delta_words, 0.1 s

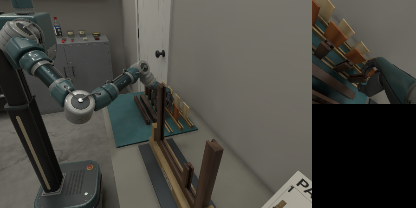R 40 482 803, 8 97 -24, 94 0 33, 33, tips 15 22 124, 24 71 125, 6 71 125, -10 40 66, -22 39 59. Base. Camera 571, 1 51 86, 100 -1 0

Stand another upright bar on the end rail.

R right 1 down 2 tipaway 0 open 1t500500500i500499500m500499500r500500500l500499499 B500500500
